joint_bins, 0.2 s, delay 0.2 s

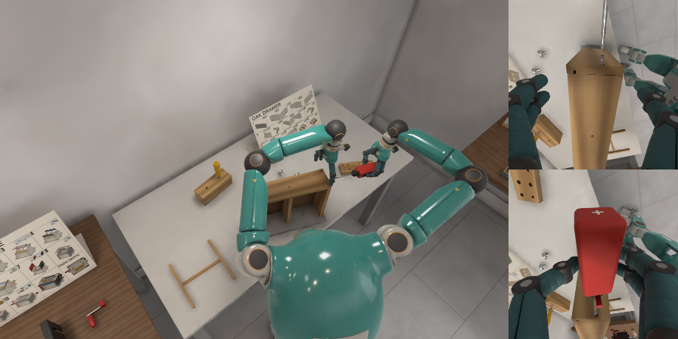R joints 133 93 -110 105 -55 80 20, 436 -309 274, -4 25 -97, -98 -19 -1, 35, tips 0 -22 142, 12 30 147, -12 29 147. L joints 127 23 -69 76 -71 101 -89, 415 -104 333, 0 1 -100, -99 -14 0, 114, tips 0 66 146, 12 -64 147, -12 -65 147. Torso joints 449. Base. Camera -337 269 1403, 60 -7 -80, -13 -99 -2

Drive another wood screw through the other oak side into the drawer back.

128 128 128 128 128 128 128 40 128 128 128 128 128 128 128 128 128 123 128 127 134 125 122 131 205 128 126 128 128 130 128 128 129 128 128 128 128 128
